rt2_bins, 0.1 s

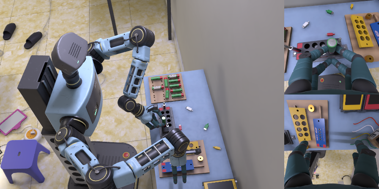R 502 -248 154, 0 0 -100, 19 -98 0, 112, tips 19 -66 131, 19 66 131, -19 66 131, -19 -66 131. L 403 12 65, 64 5 -77, 6 -100 -1, 13, tips 19 15 131, 19 -14 130, -19 -5 130, -19 6 130. Base. Camera 531 -813 1411, -14 59 -80, 99 11 -9

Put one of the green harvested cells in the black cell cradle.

0 128 128 128 128 128 128 0 128 128 128 128 128 128 128 128 128 128 128 128 128 129 127 128 128 128 255 128 129 129 128 126 129 128 127 129 128 129 129 128 128 128
